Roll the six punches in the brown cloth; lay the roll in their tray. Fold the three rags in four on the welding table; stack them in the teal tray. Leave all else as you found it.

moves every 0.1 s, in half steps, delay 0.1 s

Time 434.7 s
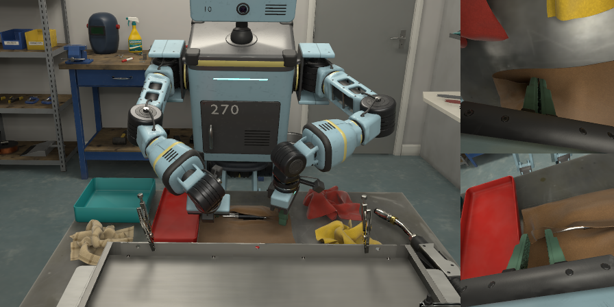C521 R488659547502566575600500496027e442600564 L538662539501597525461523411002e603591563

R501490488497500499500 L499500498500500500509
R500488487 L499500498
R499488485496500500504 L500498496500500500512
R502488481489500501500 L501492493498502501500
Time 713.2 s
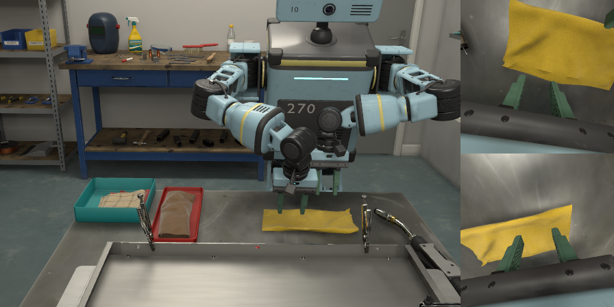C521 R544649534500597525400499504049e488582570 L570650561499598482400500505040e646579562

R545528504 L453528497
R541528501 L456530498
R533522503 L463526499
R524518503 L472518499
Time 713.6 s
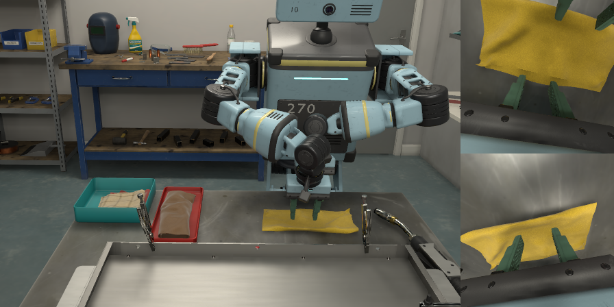C521 R553654534500597525400499504049e495586569 L561656560499598482400500505040e636583562

R513510503 L486510498
hold
L500500500
hold
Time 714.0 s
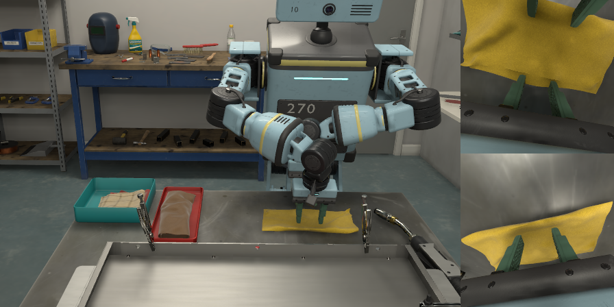C521 R556657535500597525400499504049e498587568 L557658560499598482400500506040e633585562

L500500500
R502504499 L500504500
R502508499 L501508502
R503514501 L501514502
R501516502 L501516502
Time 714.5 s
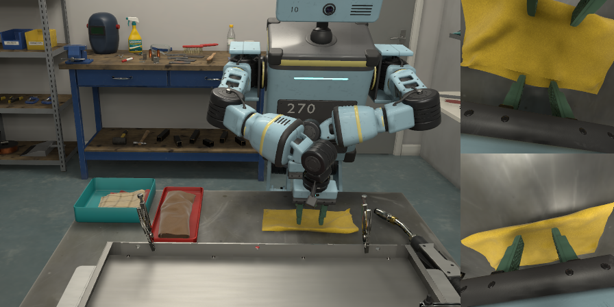C521 R556658534500597525400499504049e499588568 L557660561499598481400500506040e633586562

R501518502 L503516501
R500516500 L503516501
R502512499500500500497 L503514501
R502510499 L501510502
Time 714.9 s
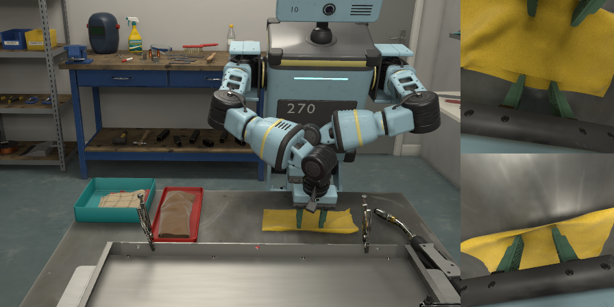C521 R556662535500597525400499504047e499590568 L558663561499598481400500506040e633588562

hold
hold
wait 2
R500504500500500500490 L501506502502500499490
R500504500500500500490 L501506502502500499490
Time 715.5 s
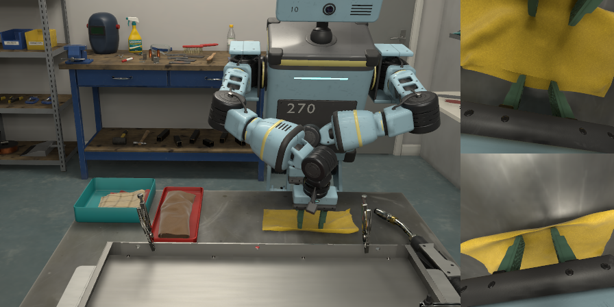C521 R557662535501597525400500504046e499590568 L558663561499598481400500506040e633588562

R497504499500500500493 L501506502500500500490
hold
hold
L502506499502500499492
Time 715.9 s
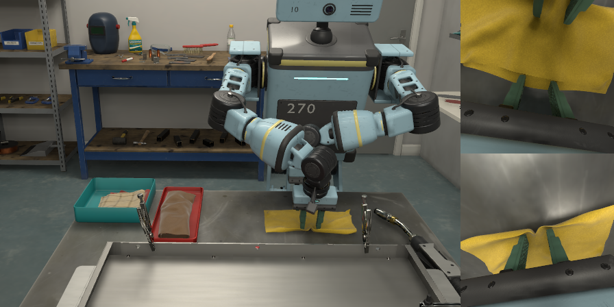C521 R557662535501597525400500504032e499590568 L558663561499598481400500506035e632588562

hold
hold
hold
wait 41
R498504501500500500490 L500506500500500500490
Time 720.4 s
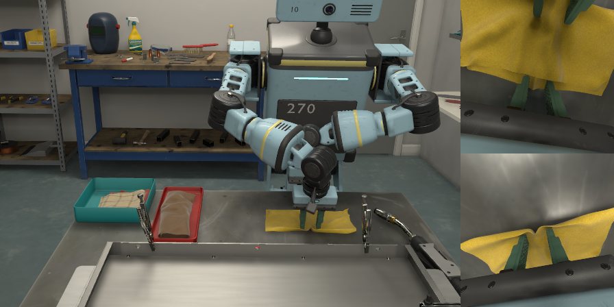C521 R557662535501597525400500504032e499590568 L558663561499598482400500506027e632588562

R498504501500500500490 L500506500500500500490
R499504498501500502490 L500506500500500500490
R499504498
hold
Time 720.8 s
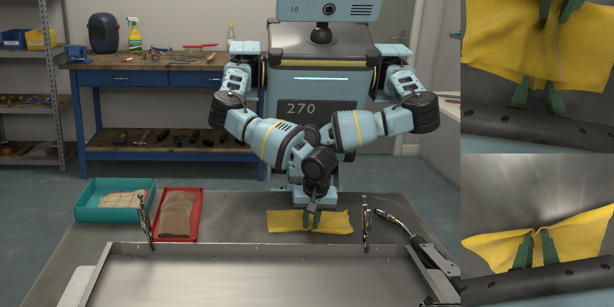C521 R557662535500597525400499504016e500590568 L558663561499598481400500505025e632588562

L501506502500500500490
hold
L502506499500500500497
hold
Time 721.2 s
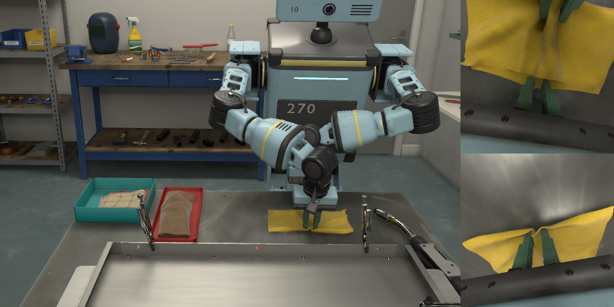C521 R557662535500597525400499504016e500590568 L558663561499598481400500506012e632588562

hold
R500504500500500500492 L500506500502500499494
R500504500500500500492 L500506500502500499494
R497504499500500500494 L501506502501500502495
